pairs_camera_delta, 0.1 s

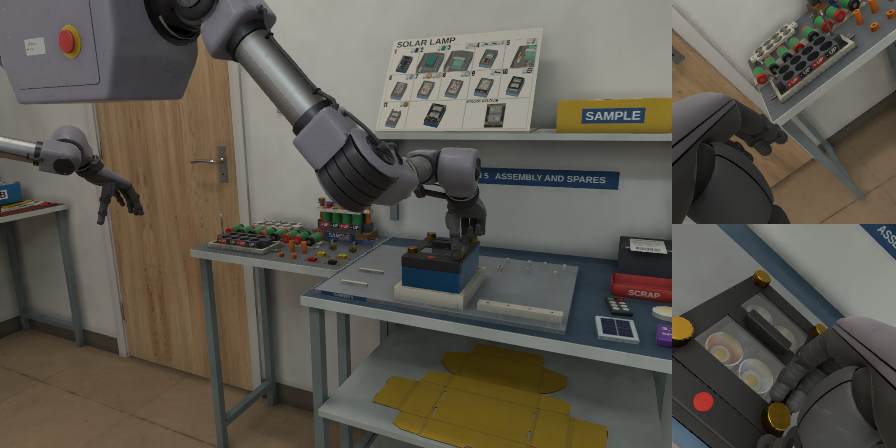R 266 59 1106, 4 97 23, 36 -22 91, 28, tips 15 25 124, 22 68 126, 5 68 125, -11 40 66, -27 38 60. L -569 -23 1337, 3 97 23, -48 22 -85, 96, tips 15 12 123, 26 -105 124, 5 -106 125, -16 -106 122, -40 -102 103. Base. Camera 451, -3 -97 -23

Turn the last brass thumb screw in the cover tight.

R: position x=+1 y=+0 z=+0 rotation rx=-0.6 ry=-25.4 rz=-5.4 grip=+1 thumb thumb_x=+0 thumb_y=+0 thumb_z=+0 index index_x=+1 index_y=+1 index_z=-1 middle middle_x=+0 middle_y=+0 middle_z=+0 ring ring_x=+0 ring_y=+0 ring_z=+0 little little_x=+0 little_y=+0 little_z=-1 | L: position x=+0 y=+0 z=+0 rotation rx=+0.1 ry=-0.1 rz=+0.1 thumb thumb_x=+0 thumb_y=+0 thumb_z=+0 | base forward=+0 left=+0 turn_left=+0.0
